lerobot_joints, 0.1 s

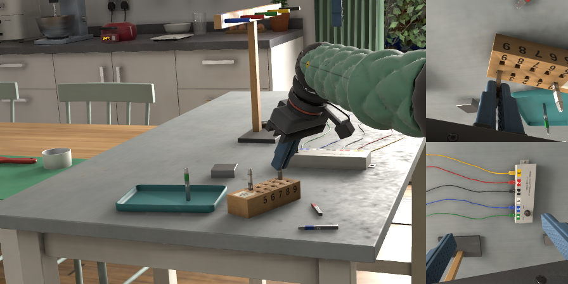R joints 115 64 -102 103 -77 97 -141, 740 -431 306, 0 0 -100, 0 100 0, 110. L joints 83 24 -90 98 63 -65 42, 842 -110 70, 40 -29 -87, 60 80 0, 5. Torso joints 589. Camera 701 1138 407, 20 -95 -23, -98 -19 -6
{"right_j1.pos": 115.0, "right_j2.pos": 63.5, "right_j3.pos": -102.0, "right_j4.pos": 102.9, "right_j5.pos": -77.3, "right_j6.pos": 97.5, "right_j7.pos": -140.9, "right_grip.pos": 100, "left_j1.pos": 83.4, "left_j2.pos": 23.5, "left_j3.pos": -90.1, "left_j4.pos": 97.6, "left_j5.pos": 63.4, "left_j6.pos": -64.8, "left_j7.pos": 42.4, "left_grip.pos": 4, "t1.pos": 589.0}

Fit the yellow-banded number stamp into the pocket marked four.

{"right_j1.pos": 115.0, "right_j2.pos": 63.5, "right_j3.pos": -102.0, "right_j4.pos": 102.9, "right_j5.pos": -77.3, "right_j6.pos": 97.5, "right_j7.pos": -140.9, "right_grip.pos": 100, "left_j1.pos": 82.9, "left_j2.pos": 23.5, "left_j3.pos": -90.3, "left_j4.pos": 97.6, "left_j5.pos": 63.0, "left_j6.pos": -64.5, "left_j7.pos": 42.5, "left_grip.pos": 0, "t1.pos": 589.0}
